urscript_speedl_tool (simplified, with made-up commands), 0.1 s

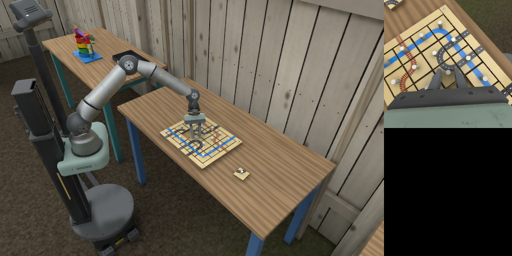R 20 988 1113, 8 87 -49, -99 0 -16, 30. Base. Camera 1809, 0 64 77, 100 0 0

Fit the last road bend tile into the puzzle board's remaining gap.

speedl(in_tool([0.071, -0.025, -0.074, 0.03, 0.00, -0.08]), a=5)
rq_move(184)
set_base([0.000, 0.000, 0.00])
